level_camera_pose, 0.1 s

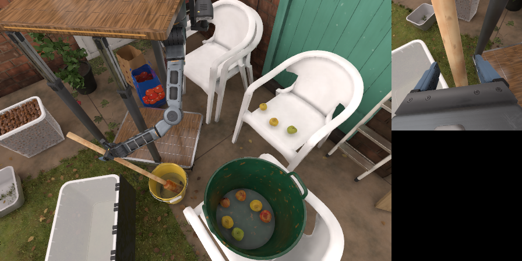R -653 1180 637, -75 60 27, 29 -7 95, 80. Camera 1765, -5 83 55, 100 6 0
R337795409425560527529493595080

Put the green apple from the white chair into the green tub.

R344788407425561527528492596094
